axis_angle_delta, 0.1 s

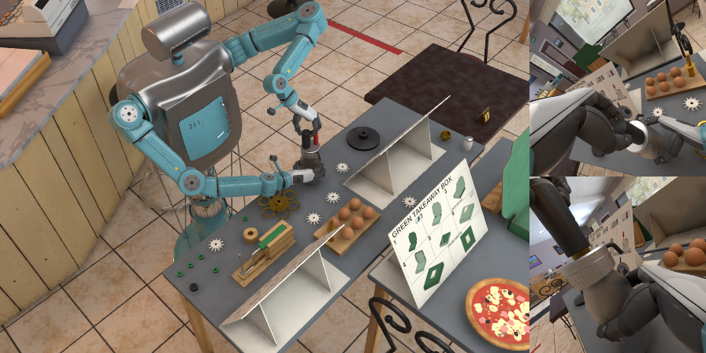R 400 257 86, -40 85 -35, 90 43 1, 71, tips 15 4 124, 21 89 125, 4 91 125. L 396 240 261, 0 0 -100, -84 -55 0, 25, tips 16 -25 124, 21 -65 125, 5 -64 125. Base. Camera 1312 -735 1486, -52 43 -73, 70 71 -7

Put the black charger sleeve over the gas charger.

right position: 0.0 0.0 0.0; gripper: 5.7; thumb: 0.2 3.2 -0.3; index: -0.1 -2.3 -0.2; middle: 0.0 -1.2 -0.1
left position: 0.0 0.0 -0.1; rotation: -0.08 0.08 0.99 0.3; gripper: 1.0; thumb: 0.1 -0.4 -0.1; index: -0.1 0.3 -0.1; middle: -0.1 0.1 -0.1
